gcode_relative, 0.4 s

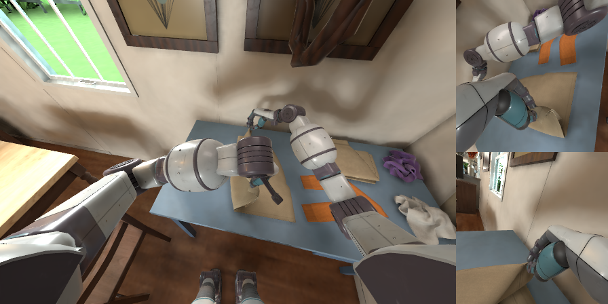R 755 -136 938, 7 37 -93, 83 49 26, 0, tips 23 52 151, 30 71 154, 6 67 153. L 361 -100 1017, 0 28 -96, -63 75 22, 0, tips 22 -52 151, 29 -72 154, 6 -72 153. Base. Head 0 52. Camera 102 0 1542, 61 0 -79, 0 -100 0

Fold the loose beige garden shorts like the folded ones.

T1 G91 G1 X-5.1 Y-21.2 Z-18.3 A2.4 B-0.5 C0.1 S0.0
T1 M100 (middle) -0.1 -0.9 0.2
T2 G91 G1 X-7.7 Y-37.1 Z-33.5 A1.4 B-0.1 C0.7 S0.0
